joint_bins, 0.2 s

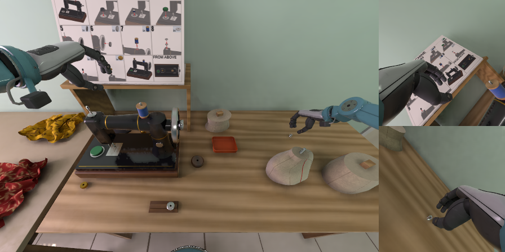R joints 90 58 -99 50 116 -38 -30, 632 -515 63, 0 0 -100, 98 18 0, 23, tips 15 28 124, 24 66 125, 6 66 125. L joints 112 78 -82 134 50 -49 57, 533 237 367, 56 -18 -81, -77 25 -58, 33, tips 15 -23 125, 24 -71 126, 7 -71 125. Torso joints 224. Base. Head 0 46. Camera 184 0 539, 70 0 -72, 0 -100 0

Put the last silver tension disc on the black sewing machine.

128 127 128 127 128 128 128 63 128 128 128 128 128 128 128 128 128 128 128 128 128 128 128 128 88 128 128 128 128 128 128 128 128 128 128 128 128 128 128 128
